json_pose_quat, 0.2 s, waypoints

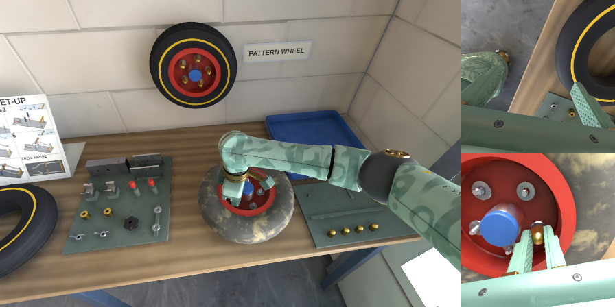R 455 -78 103, 0 0 -100, -92 38 0, 17. L 317 554 200, -1 0 -100, 98 18 -1, 96. Base. Head -9 47. Camera 110 -11 675, 67 -10 -73, -15 -99 0
{"right": {"position": [0.455, -0.078, 0.103], "rotation": [0.001, -0.556, 0.831, -0.002], "gripper": 0.017}, "left": {"position": [0.317, 0.554, 0.200], "rotation": [0.002, -0.642, -0.767, 0.002], "gripper": 0.096}, "base": [0.000, 0.000, 0.000], "head": [-0.151, 0.822]}

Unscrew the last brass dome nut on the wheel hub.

{"right": {"position": [0.455, -0.079, 0.103], "rotation": [0.003, -0.556, 0.831, -0.005], "gripper": 0.032}, "left": {"position": [0.317, 0.554, 0.201]}, "head": [-0.154, 0.821]}
